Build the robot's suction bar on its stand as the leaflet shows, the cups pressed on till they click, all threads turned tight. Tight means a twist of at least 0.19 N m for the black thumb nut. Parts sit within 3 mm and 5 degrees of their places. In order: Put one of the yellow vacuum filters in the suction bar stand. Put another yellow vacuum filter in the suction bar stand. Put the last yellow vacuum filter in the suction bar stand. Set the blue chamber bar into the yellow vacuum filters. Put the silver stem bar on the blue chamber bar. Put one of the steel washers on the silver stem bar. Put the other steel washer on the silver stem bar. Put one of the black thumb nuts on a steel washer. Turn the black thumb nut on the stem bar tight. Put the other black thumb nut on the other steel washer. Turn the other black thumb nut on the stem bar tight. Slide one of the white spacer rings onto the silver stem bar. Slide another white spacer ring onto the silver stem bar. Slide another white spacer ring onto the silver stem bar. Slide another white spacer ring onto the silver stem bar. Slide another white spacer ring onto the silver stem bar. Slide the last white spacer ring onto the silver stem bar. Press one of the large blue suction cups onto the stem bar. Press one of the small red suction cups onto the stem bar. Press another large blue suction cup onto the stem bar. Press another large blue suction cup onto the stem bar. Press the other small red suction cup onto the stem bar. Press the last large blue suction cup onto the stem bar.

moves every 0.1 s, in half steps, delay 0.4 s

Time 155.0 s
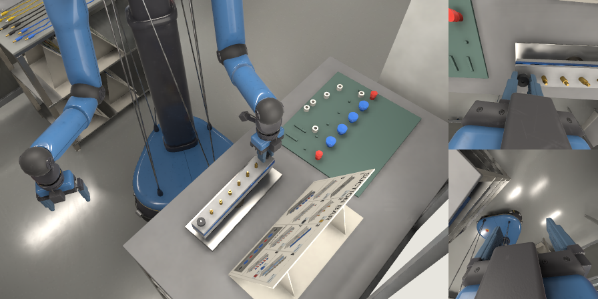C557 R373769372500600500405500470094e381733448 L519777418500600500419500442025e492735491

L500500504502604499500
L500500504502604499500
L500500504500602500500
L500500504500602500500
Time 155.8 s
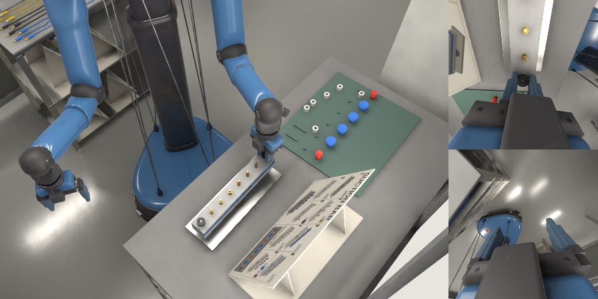C557 R373769372500600500405500470094e381733448 L519777418500600499442500581025e491735492

L501500502500602500500
L501500502500598500500
L501500502500582500500
L501500502500560500500
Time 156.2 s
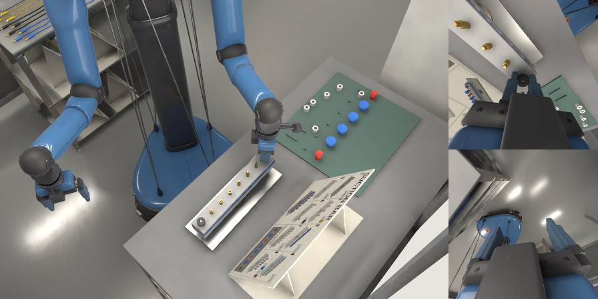C557 R373769372500600500405500470094e381733448 L518777418500600500517500599025e492735492

L501500502500532500500
hold
hold
L501500502500500500510
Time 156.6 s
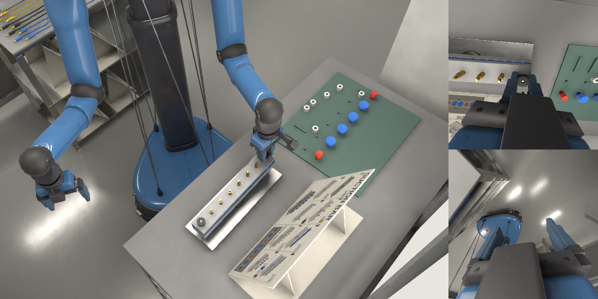C557 R373769372500600500405500470094e382733448 L519777418500600500580500559025e492735492

L501500502500500500508
hold
hold
L500498500500496500500
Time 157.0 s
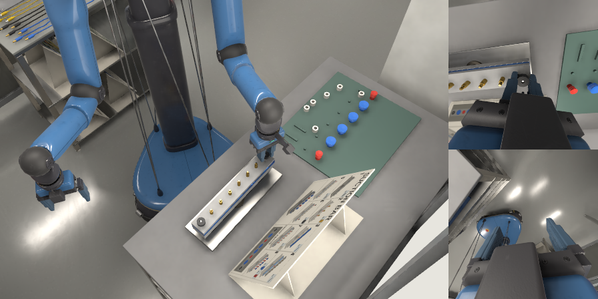C557 R373769372500600500405500470094e381733448 L519777418500600500586500552025e492735492

L500498500500478500500
L499500498499454498500
L500500500500428500500
L500498500500408500500
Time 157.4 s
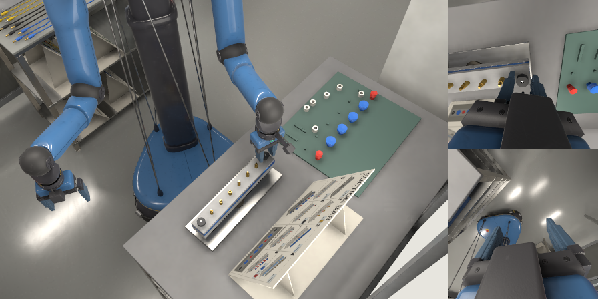C557 R373769372500600500405500470094e382733448 L519778418500600500585500552034e492735492

L500498500500398500500
L500500500500398500500
L500500500500398500500
L500500500500396500500
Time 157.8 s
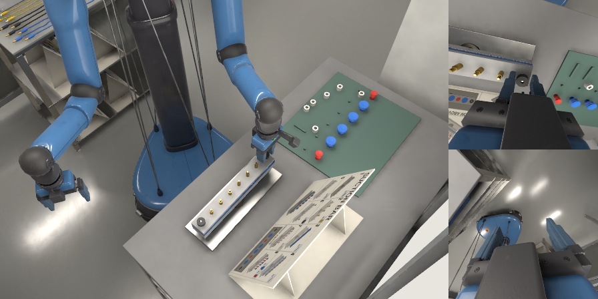C557 R373769372500600500405500470094e381733448 L519777418500600500556500583033e491735492

L500500500500396500500
L500500500500396500500
L500500500500396500500
L500498500500396500500
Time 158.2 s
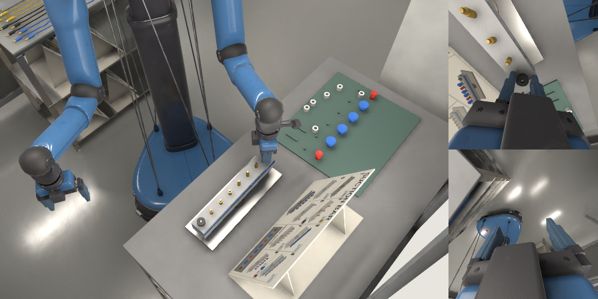C557 R373769372500600500405500470094e381733448 L519777418500600500482500598033e492735492

L501498502500398500500
L500500500500398500500
L498500501500396500500
L498500501500396500500
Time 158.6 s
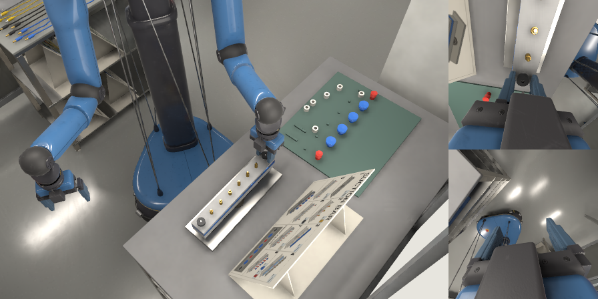C557 R373769372500600500405500470094e381733448 L519777418500600500412500548033e492735492

L501500502500396500500
L500500500500398500500
L500498500500398500500
L500498500500396500500
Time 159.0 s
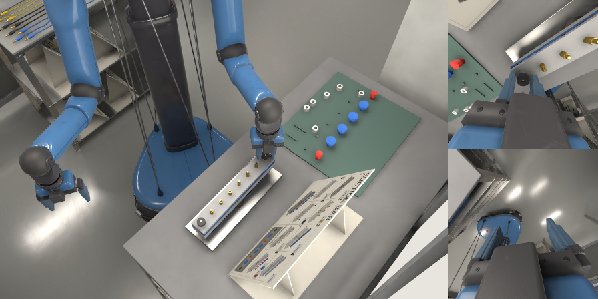C557 R373769372500600500405500470094e381733448 L519777418500600500402500481033e491735492

L500500500498396501500
L500500500498398501500
L500500500500396500500
L500500500500396500500
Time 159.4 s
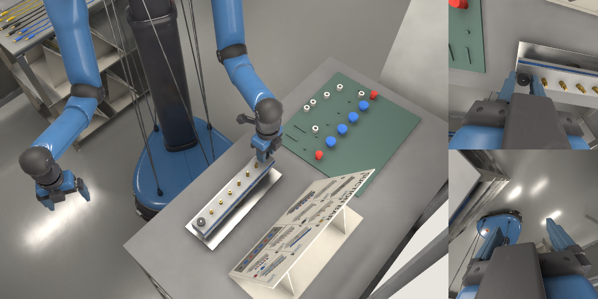C557 R373769372500600500405500470094e381733448 L519777418500600500443501418033e492735492

L500500500500398500500
L500498500500398500500
L500498500500396500500
L500500500500396500500
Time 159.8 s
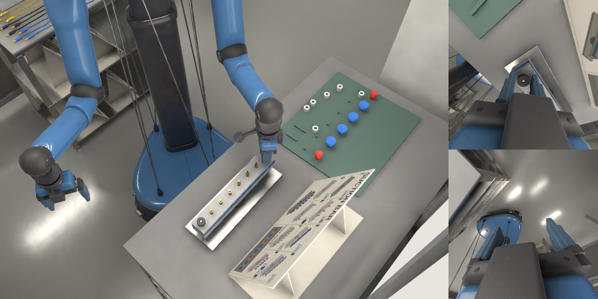C557 R373769372500600500405500470094e381733448 L519777418500600500519500402033e492735492

L500500500500396500500
L500500500500400500500
L501500502500420500500
L501500502500442500500
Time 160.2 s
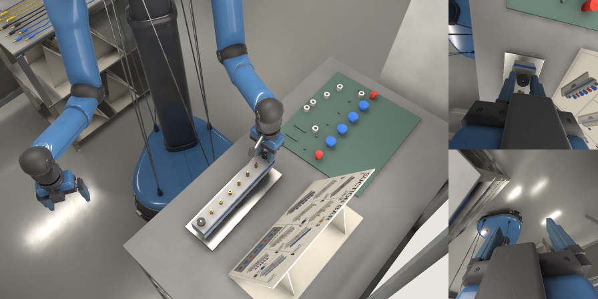C557 R373769372500600500405500470094e381733448 L519777418500600500582500443033e492735491

L498498501500468500500
hold
L500500500
L500500500500500500487
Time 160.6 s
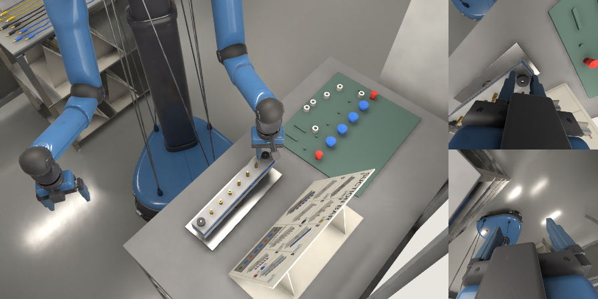C557 R373769372500600500405500470094e381733448 L519778418500600500600500507033e492735491

hold
hold
hold
hold
hold
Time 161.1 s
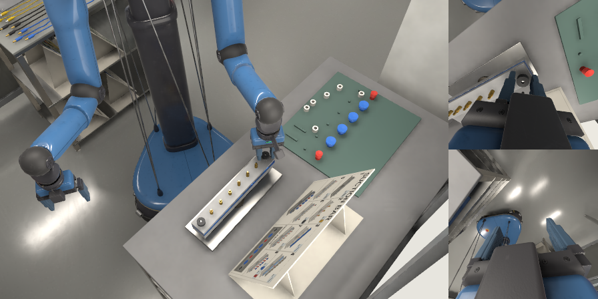C557 R373769372500600500405500470094e381733448 L519777418500600500599500516033e492735492

L500500500500504500500
L500500500500522500500
L500500500500546500500
L500500500500572500500
L500500500500592500500
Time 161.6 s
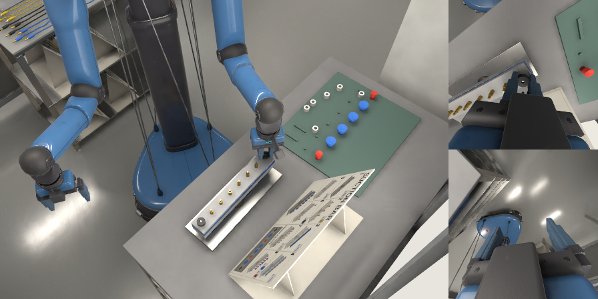C557 R373769372500600500405500470094e381733448 L519777418500600500599500516024e492735492

L500500500500602500500
L498500501500604500500
L498500501500604500500
L498500501500604500500
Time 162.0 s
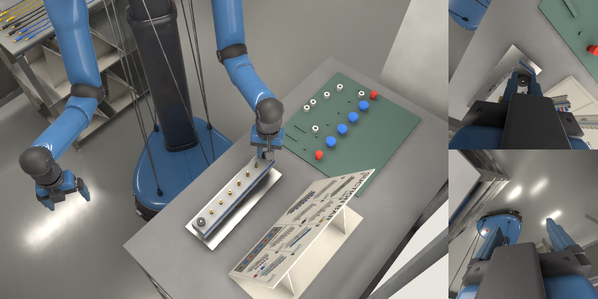C557 R373769372500600500405500470094e382733448 L519777418500600500597500474024e492735492

L498500501500604500500
L498500501500602500500
L496500502500602500500
L497500504500604500500
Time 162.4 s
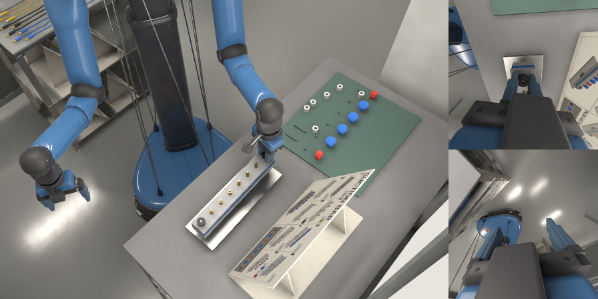C557 R373769372500600500405500470094e382733448 L519777418500600500541500409024e492735491

L497500504501604502500
L497500504501604502500
L497500504500604500500
L497500504500604500500
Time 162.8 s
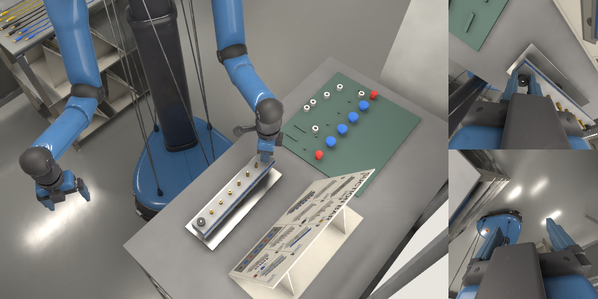C557 R373769372500600500405500470094e382733448 L519777418500600500474500403024e492735491

L498500505500604500500
L498500505502602499500
L498500505502602499500
L500500504502604499500
